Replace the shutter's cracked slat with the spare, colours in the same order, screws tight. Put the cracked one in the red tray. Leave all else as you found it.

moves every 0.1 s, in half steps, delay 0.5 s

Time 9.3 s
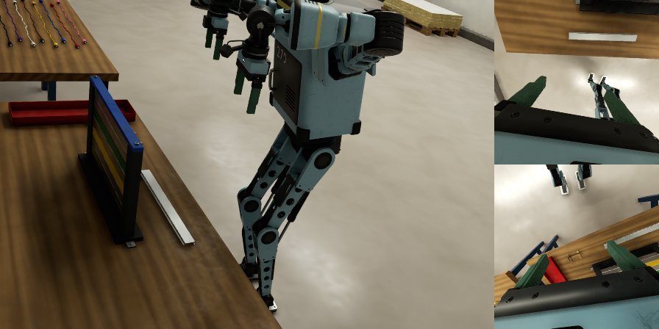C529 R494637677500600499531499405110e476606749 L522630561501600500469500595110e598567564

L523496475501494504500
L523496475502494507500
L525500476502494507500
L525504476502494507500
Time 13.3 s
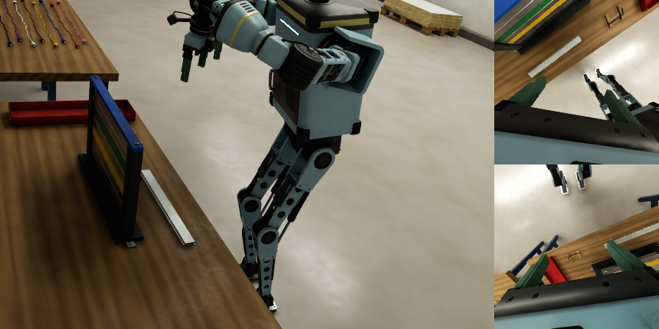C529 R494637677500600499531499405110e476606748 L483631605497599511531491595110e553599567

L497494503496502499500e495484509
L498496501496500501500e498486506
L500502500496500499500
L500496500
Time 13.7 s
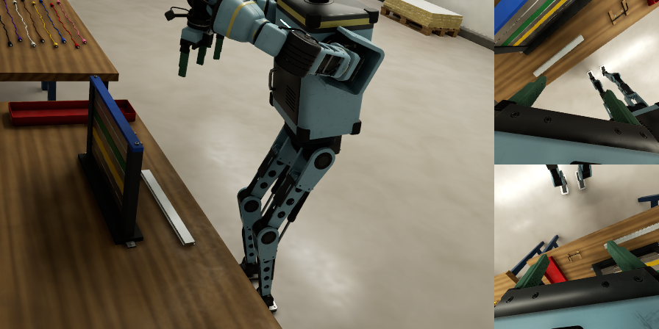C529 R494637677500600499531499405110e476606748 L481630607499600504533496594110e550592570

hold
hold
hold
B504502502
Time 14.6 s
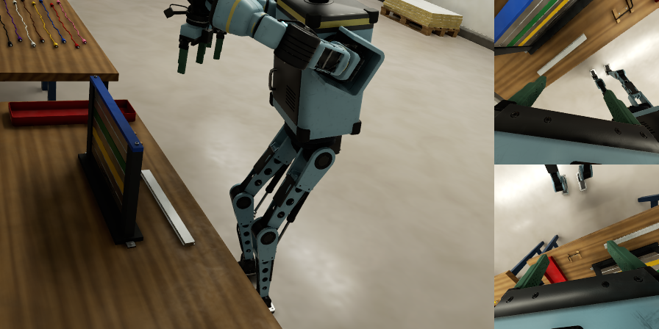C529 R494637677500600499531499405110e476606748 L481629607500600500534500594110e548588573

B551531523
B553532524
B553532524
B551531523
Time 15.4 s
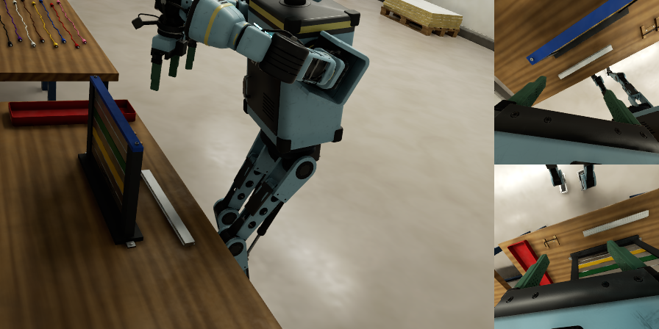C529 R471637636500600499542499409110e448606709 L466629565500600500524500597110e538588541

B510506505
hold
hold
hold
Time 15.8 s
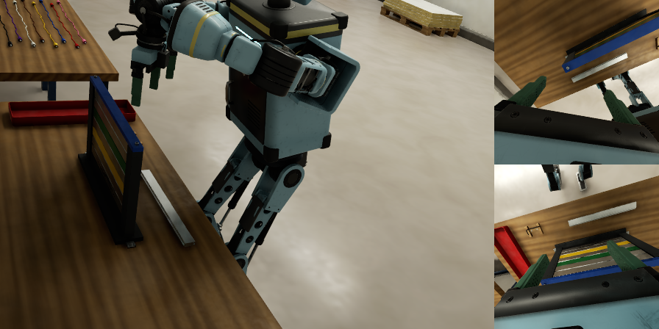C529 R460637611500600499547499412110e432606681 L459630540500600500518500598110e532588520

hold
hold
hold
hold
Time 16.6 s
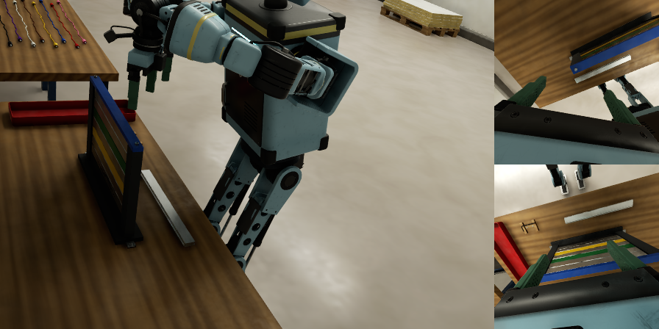C529 R458637607500600499548499412110e428606674 L458629536500600500516500599110e531588514

R476504512500570500500e502436538 L500512500500560500500
R467506516500588500500e499464535 L500518500500578500500
R462508516500600500500e495488532 L500522500499592502500
R460510518500608500500e496494530 L501524498499598502500
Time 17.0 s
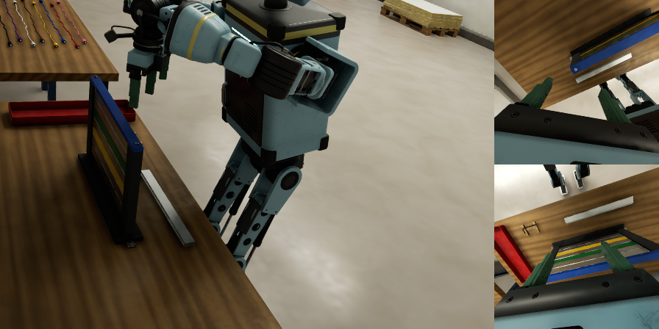C529 R458637607500600499541499409082e428605675 L458630536500600500523500597080e531588514

R462506516500608500500e498494531 L501518498499600502500
R464508519500608500500e498496529 L500522500498600499500
R462508518500608500500e498496529 L500522500498600499500
R460510518500608500500e499496527 L500524500500600500500
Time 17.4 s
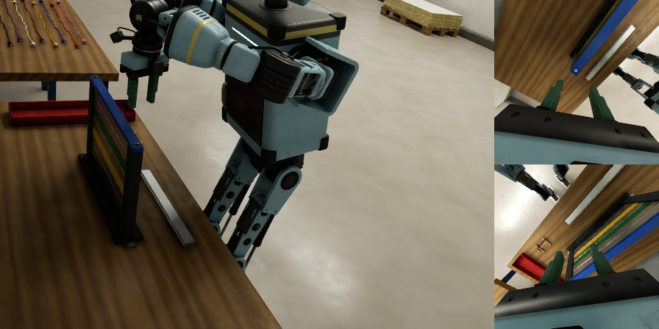C529 R452639610500600499485499401050e427594682 L458633536500600500568500574050e531590514

R460508518500610500500e499494525 L501522498500600500500
R462508518502608501500e500494523 L501522498499600502500
R462508518502608501500e500496523 L500522500499600502500
R462508518500608500500e502494523 L500520500500600500500
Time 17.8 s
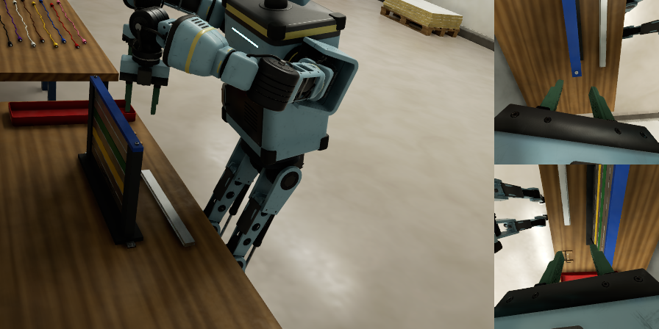C529 R443641614500600499417499444050e427593688 L459638536500600500600500507050e531594513

R462510518500608500500 L500522500500598500500
R462508518500610500500 L500518500499586502500
R462508518502608501500 L501516498500568500500
R462508518502608501500 L501510498500550500500
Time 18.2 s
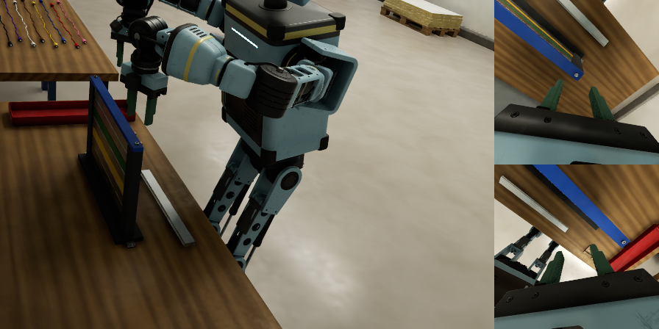C529 R434642618500600500403500524050e426592694 L459643536500600500576500436050e531598512

R462508518500610500500 L500508500500534500500e500498500
R462508518500608500500 L500504500500516500500
R462508518502608501500
R462508516502608501500e504492509
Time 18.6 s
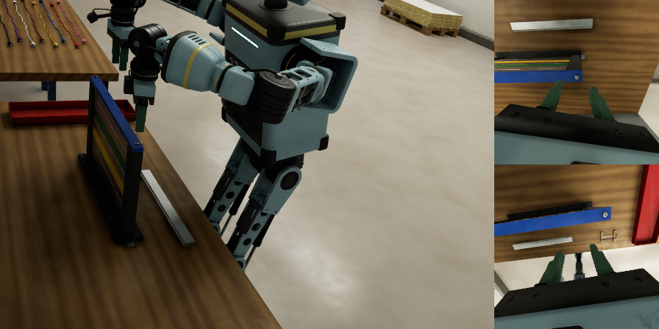C529 R427644622500600499444501583050e427591699 L459647536500600500524500403050e532601511

R462508516502606501500e504490509
R467508516500594500500
R471508515500580500500
R478502511500558500500
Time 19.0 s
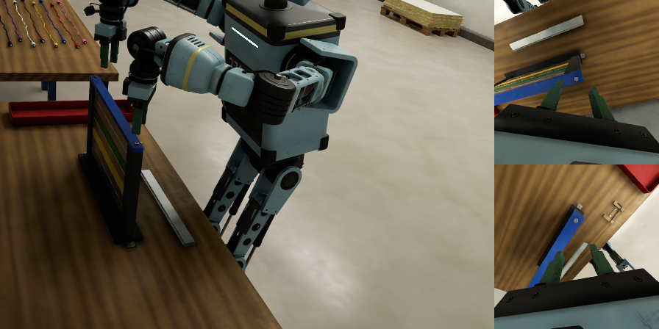C529 R417646626500600500533500594050e427591702 L459649536500600500497500400050e532602511

R488502505500538500500
R496502501500518500500
hold
R500500500
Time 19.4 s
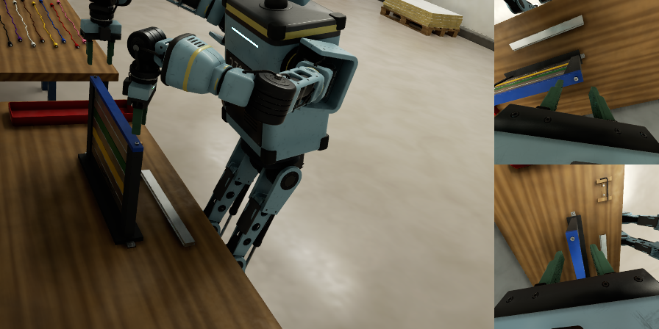C529 R409648630500600500589500546050e427590704 L459649536500600501497501400050e532602511

hold
hold
hold
hold
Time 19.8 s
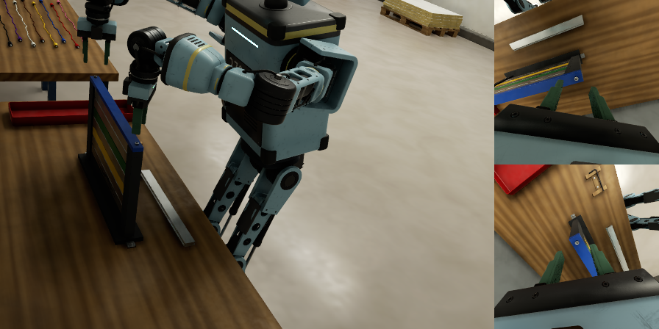C529 R407648631500600499597500523050e427590705 L459648536500600500497500400050e532602511

R500514500502510501468 L500516500500510500468
R502530501502520501500 L499532502498518501500
R502540501500524500500 L498542501498520501500
R499540502500522500500 L498542501500518500500
R501534502502514501500 L500536500500512500500
R502526501500506500500 L500526500500506500500
R501514498 L500512500
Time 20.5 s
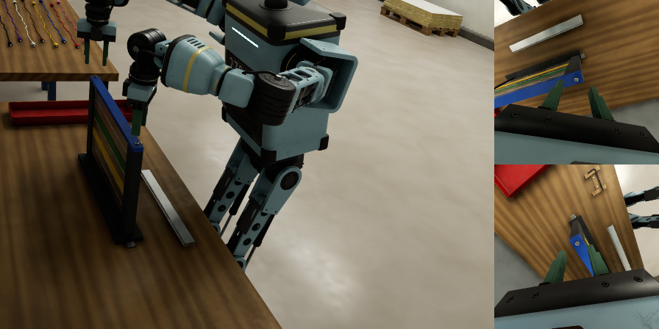C529 R407651631500600500598500518033e427590705 L459651536500600500492500400040e532602511

R500504500500500500482 L500504500500500500482
hold
R500500500
hold
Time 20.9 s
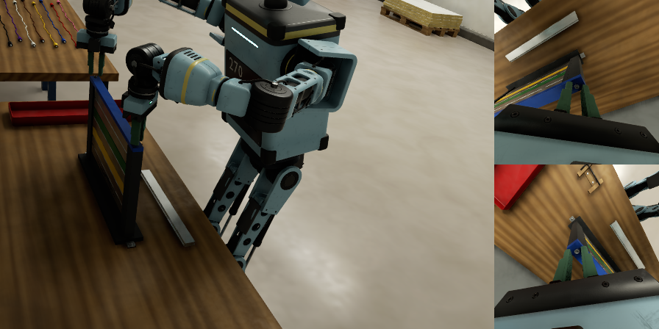C529 R407658631500600501600500505018e426594705 L458659536500600500482500402018e532607511

R500500500500492500500 L500500500500492500500
R500500500500454500500 L500500500500452500500
R500500500500412500500e499502502 L500500500500410500500e500494500
R500500500500392500500 L500500500500392500500
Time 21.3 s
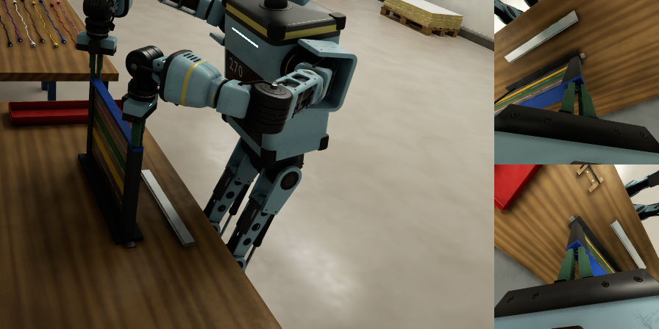C529 R407660631500600500600500504008e426594705 L458660536500600500481500402009e532608511

R500500500498388499500 L500500500500390500500
R500500500498388499500 L500500500502390501500e500498500
R500500500500388500500 L499500502502388501500
R500500500500388500500e500502500 L499500502501386498500
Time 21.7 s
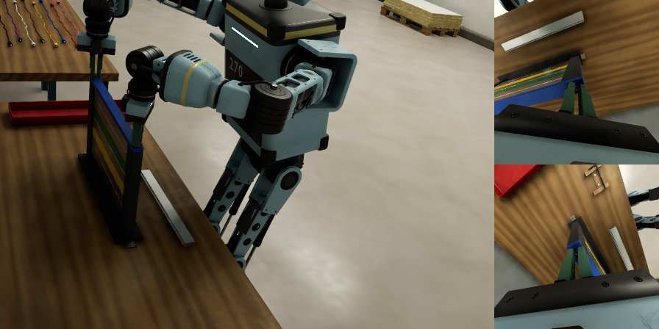C529 R407660631500600500596500529008e426595705 L458660536500600500506500400009e532608511

R500500500498388499500 L499500502501388498500
R500500500498386499500 L499500502502388501500e500496500
R502500501500388500500 L499500502502388501500
R501500502500388500500 L499500502500388500500
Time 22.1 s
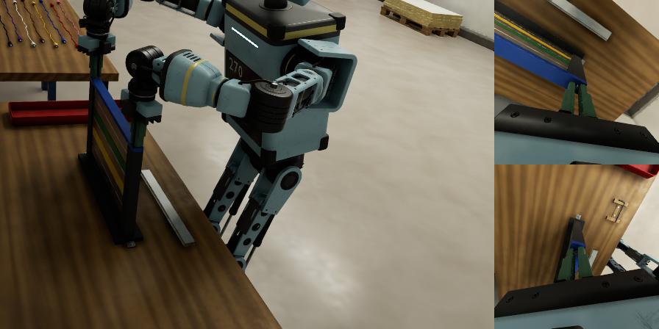C529 R407660631500600500541500591008e426597705 L458660536500600500579500438009e532607511

R501500502499388498500 L499500502500388500500e500496500
R501500502501390498500 L498500501502388501500
R499500502500388500500e500500500 L498500501502388501500
R499500502500388500500 L498500501500388500500
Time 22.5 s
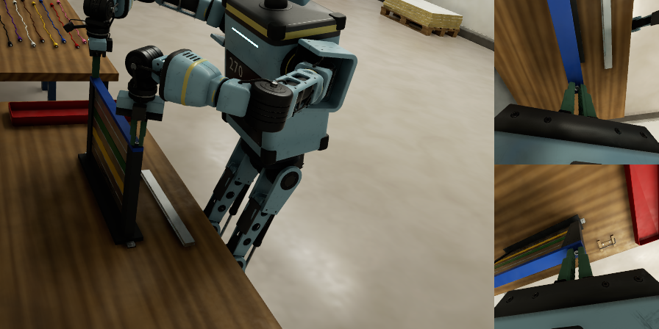C529 R407659631499600500458500591008e426598705 L459660536500600500598500519009e532607511

R499500502501388498500 L498500501500388500500e500496500
R499500502501388498500 L498500501502388501500
R499500502500390500500 L498500501502390501500
R499500502498390499500e499502502 L498500501500390500500e502496501
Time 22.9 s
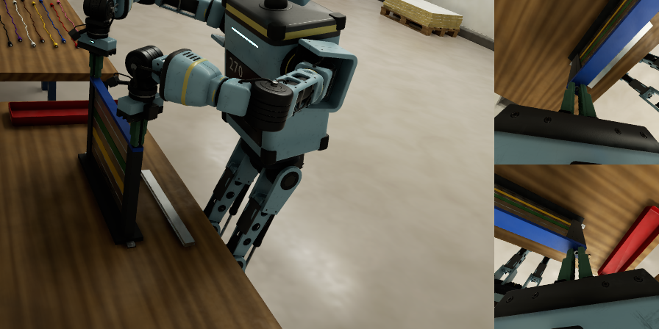C529 R407659631500600499408500539008e425600706 L459660536501600500559500581009e532606511

R499500502498388499500 L498500501500388500500
R499502502500388500500 L498500501500388500500
R499502502500388500500 L498500499500388500500e502496501
R499502502500388500500 L498500499500388500500
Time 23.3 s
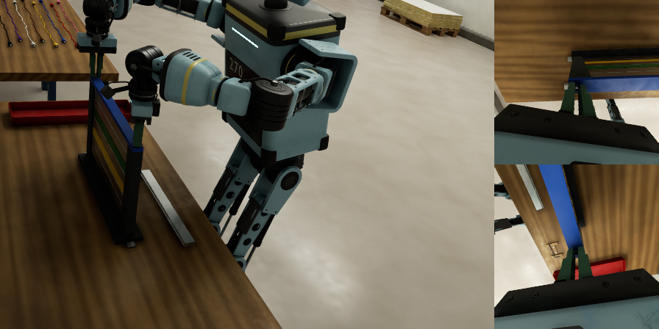C529 R407659631500600500416500446008e425601705 L459660536500600501467500595009e532606511

R499502502500388500500 L498500499500388500500
R499502502500388500500e498500499 L498500499499388502500e501496498
R499502502500388500500 L498500499499388502500
R499502502500390500500 L498500499500388500500
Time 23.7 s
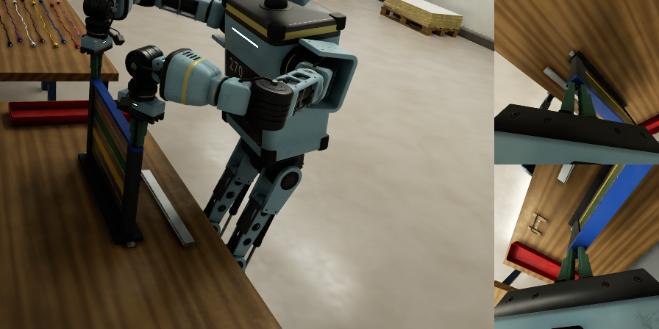C529 R407659631500600500486500401008e425602706 L459660536500600500407500537009e532606511

R499502502501422498500 L498500499500422500500
R499502502501468498500 L498500499500468500500
hold
R499502502502500501500
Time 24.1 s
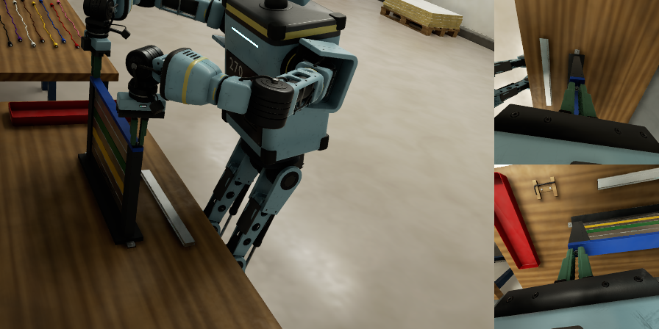C529 R407659631500600500565500424008e425603706 L458660536500600500411500455009e532605511

R499502502502500501510 L500500500499502502510
hold
R500502500 L500500500500500500500
Le499492502
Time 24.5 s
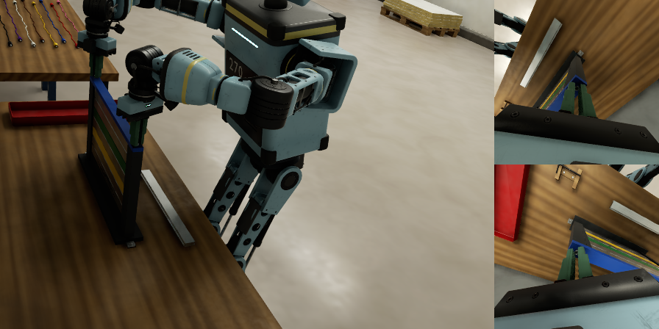C529 R407659631500600500592500461008e425603706 L458660536500600500441500419009e532605511

R501498498500502500500 L500500500500502500500
R500500500500534500500 L500500500500534500500
R502502501500578500500 L502504501500578500500
R500500500500604500500e499492502 L500500500500604500500
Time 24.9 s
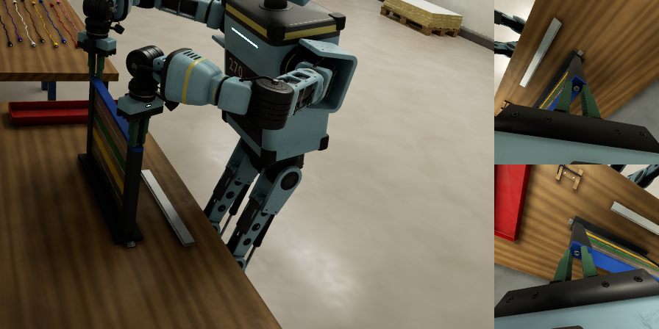C529 R407660631500600501592500461018e425603705 L458660536499600500440499420019e532605511

R500498500500608500500 L500498500500610500500e500498500
R500500500502608501500 L500500500500610500500
R500498500502608501500 L500498500499610502500
R500502500502610501500 L500504500498610499500e500502500
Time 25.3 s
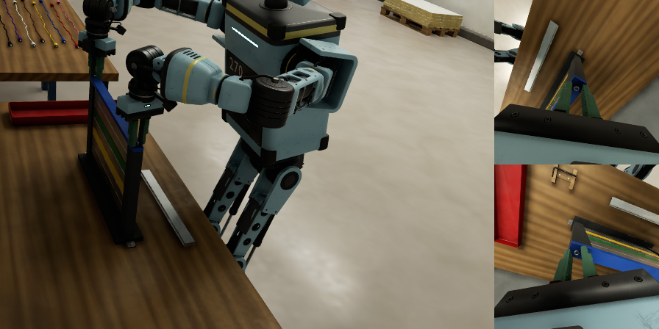C529 R407660631500600501583500445018e425603705 L458660536500600500426500432019e532604511

R500500500500610500500 L500502500498608499500
R501500498499608502500 L499498502500610500500
R500500500502608501500 L500500500500610500500e500500500
R500500500502608501500 L501500498500608500500
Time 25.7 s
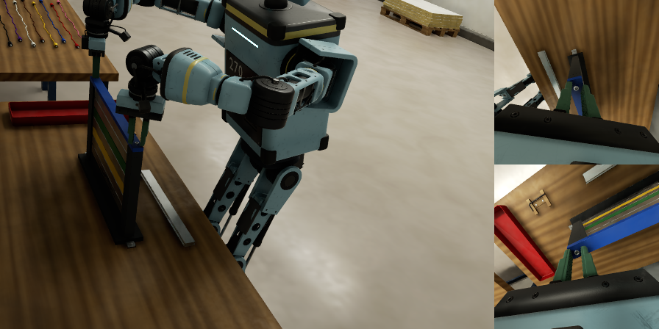C529 R407659631500600500526500403018e425602705 L458659536500600500400500499019e532605511

R500500500500610500500e502490501 L500500500500610500500
R500500500500610500500 L500502500500612500500
R498498499500610500500 L500500500499612502500
R500502500502608501500 L500502500499610502500e501500498
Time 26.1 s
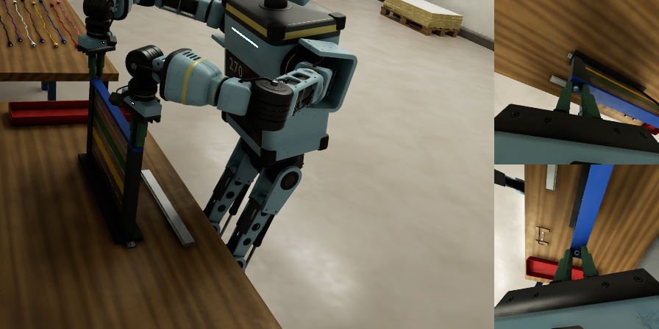C529 R407660631500600500438500422018e425601706 L458660536500600501440500580019e532606511

R500502500502608501500 L500500500498608499500
R500500500502610501500e501490498 L500498500498610499500
R500498500499610502500 L500498500499610502500
R500498500499610502500 L501500498500610500500
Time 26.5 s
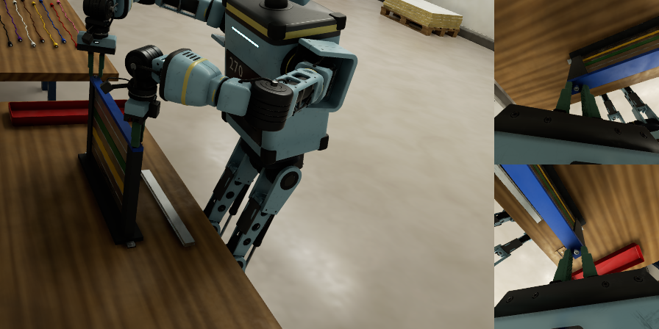C529 R407659631500600500400500495018e426600706 L458660536500600501521499598019e532606511

R500502500502610501500 L502502501500610500500e500498500
R498500499502608501500 L499500502500610500500
R500500500500608500500e502488499 L500500500499610502500
R500500500500610500500 L500500500499610502500
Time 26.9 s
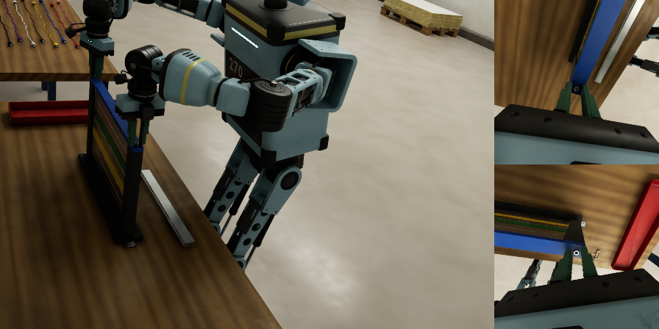C529 R407659631500600500429500570018e426599705 L458660536500600500587500550019e531606511

R500498500500608500500 L500500500498610499500
R500502500500608500500 L500502500498610499500e498498499
R500500500502610501500 L498500499500610500500
R500500500502608501500 L500498500500608500500
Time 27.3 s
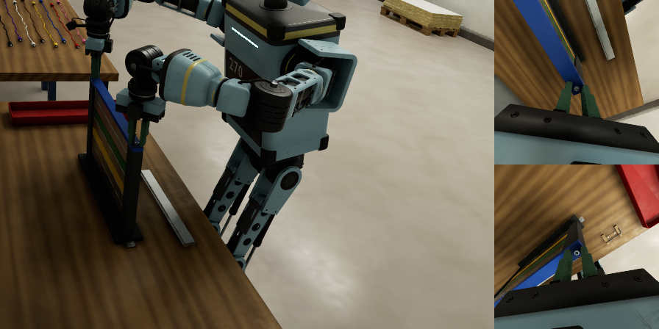C529 R407660631499600500504500600018e426598705 L459660536501600500595499469019e532607511

R500498500500608500500e502486499 L500498500499610502500e502500499
R500500500500576500500 L501500498500576500500
R500500500500530500489 L500500500500530500488
R500500500500474500500 L499502502500474500500
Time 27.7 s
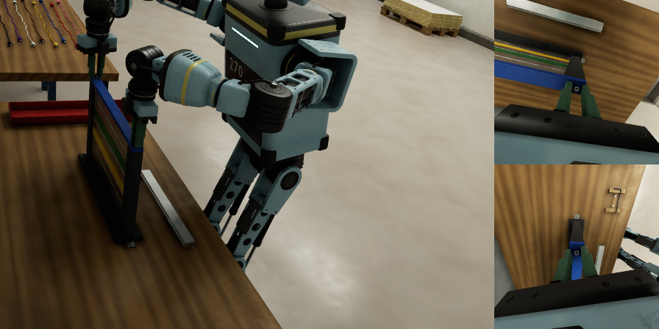C529 R407660631500600500577500564018e426596705 L458660536500600499540499408019e532607511

R500500500500422500500 L500500500500422500500
R500500500500396500500 L500500500500396500500e500496500
R500500500498390499500 L500500500500390500500
R500500500498388499497 L500500500502388501497
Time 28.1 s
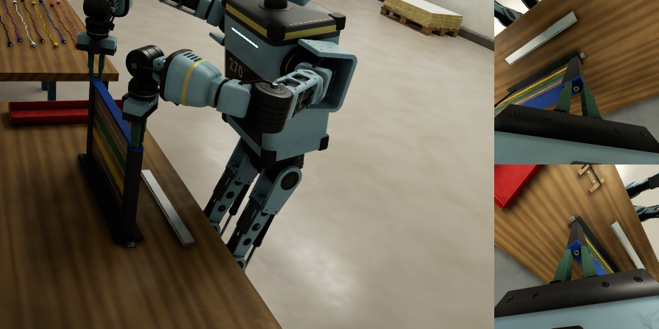C529 R407659631500600500600500504018e426594704 L459660536500600500476500403019e532607511

R500500500500388500497e500504500 L500500500502388501500e500496500
R500500500500388500497 L500500500500388500500
R500500500500390500500 L500500500501390498500
R500500500500390500500 L500500500501390498500
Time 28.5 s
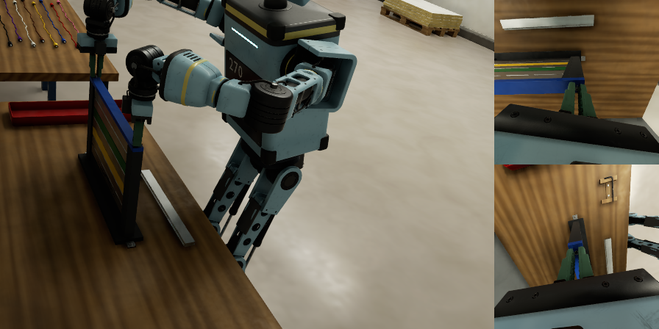C529 R407659631499600500581500559009e426595705 L458660536500600499534499406008e532607511

R500500500498390499500e499504502 L500500500500390500500e500494500
R500500500498390499500 L500500500500390500500
R500500500500388500500 L500500500502390501500
R500500500500390500500 L500500500502390501500e502498501
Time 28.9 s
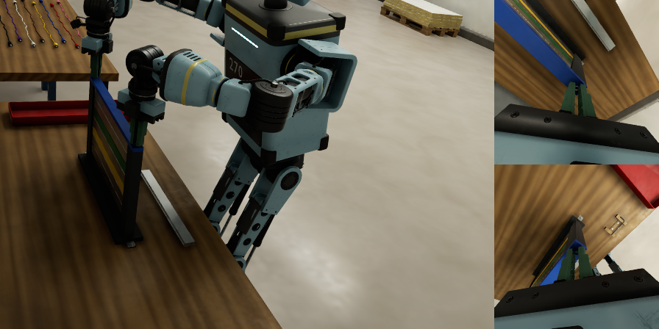C529 R407659631499600500519500598009e426597705 L458660536500600500589500454008e532607511

R500500500500390500500 L500500500500390500500
R500500500499388498500 L500500500501388498500
R500500500499390498500 L500500500501388498500e498496499
R500500500500390500500e500500500 L500500500500390500500
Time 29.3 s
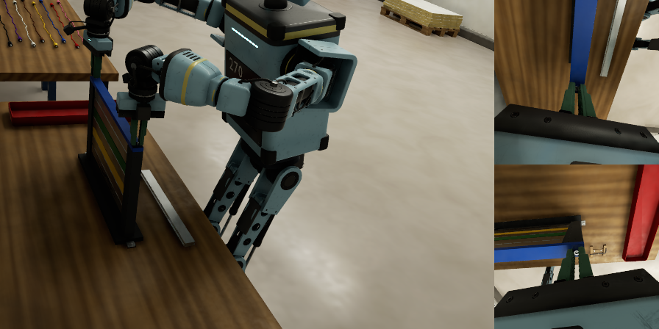C529 R407659631500600499431500572009e426598706 L459660536501600500589500546008e532606511

R500500500500388500500 L500500500500390500500
R500500500498390499500 L500500500502390501500
R500500500498390499500 L500500500502388501500
R500500500500390500500e500500500 L500500500500390500500e500494500
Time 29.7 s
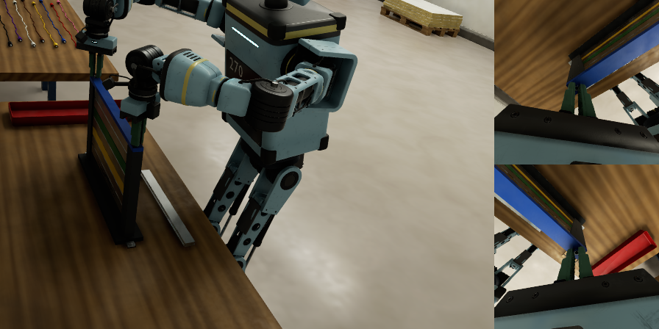C529 R407659631501600500400501497009e426600705 L459660536500600500525500597008e532606511

R500500500500388500500 L500500500500390500500
R502500501500390500500 L500500500502390501500
R502500501500390500500 L500500500502388501500e500496500
R502500501501390498500 L500500500501390498500
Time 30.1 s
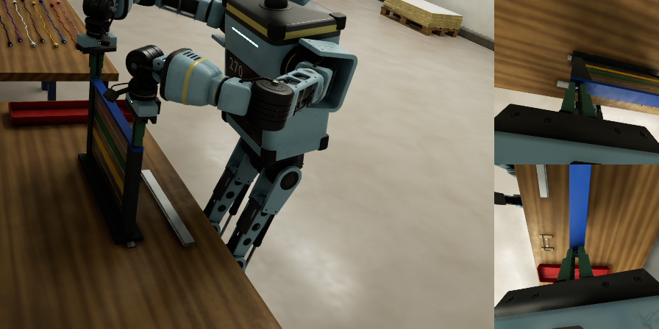C529 R407659631500600500429500430009e425601705 L459660536500600500453500588008e532606511

R502500501499388498500 L500500500500390500500
R500500500499390498500e499500502 L500500500500390500500e500496500
R500500500500392500500 L500500500500390500500
R499500502500424500500 L500500500500424500500
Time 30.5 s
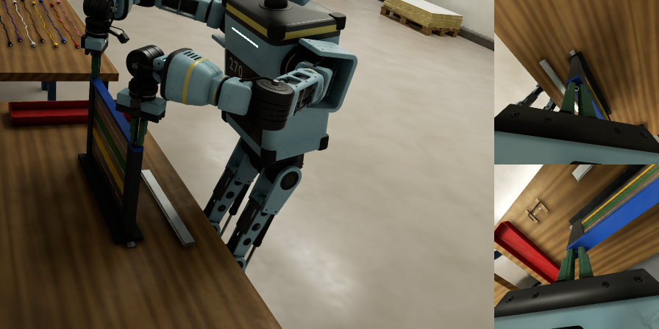C529 R407659631500600500515500401009e425602705 L459660536499600500401499513008e532605511

R499500502500466500500 L500500500500468500500
hold
hold
R500500500500548500509 L500500500500546500510
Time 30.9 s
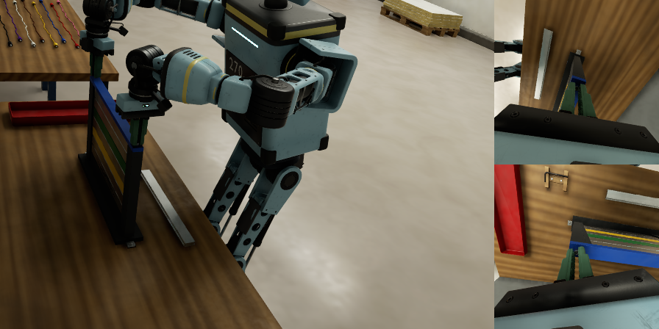C529 R407659631500600500584500446009e425603705 L459660536500600500424500435008e532604511

R500500500502596501500 L500500500500594500500e502498499
R500500500502610501500 L500500500500610500500
R500500500500610500500e502490501 L500500500500610500500
R500500500500612500500 L500500500500612500500
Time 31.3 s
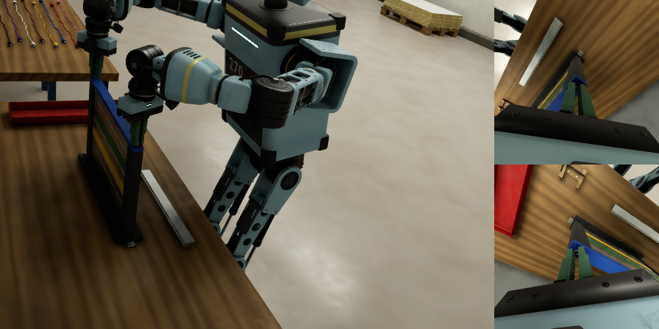C529 R407659631500600500595500468009e425603705 L459660536500600500442500418008e532604511

R500500500500610500500 L500500500499610502500
R502504499500610500500 L500504500500610500500e501502498
R501500498502610501500 L500500500500610500500
R500498500502610501500e501490498 L500498500500612500500
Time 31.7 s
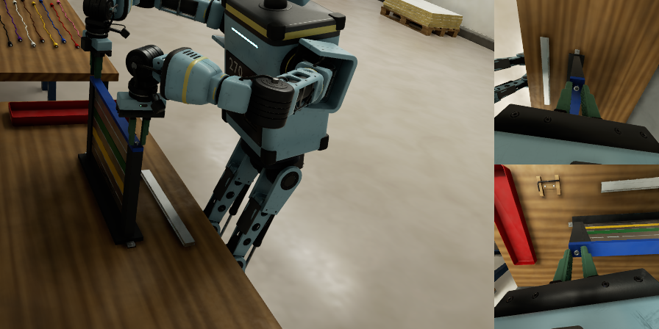C529 R407659631500600501555500416018e425603705 L459660536500600500404500471018e532604511

R500498500500610500500 L500500500499610502500
R500498500500610500500 L500500500499610502500e499500502
R500502500500612500500 L500500500498612499500
R500500500502610501500 L500498500498610499500
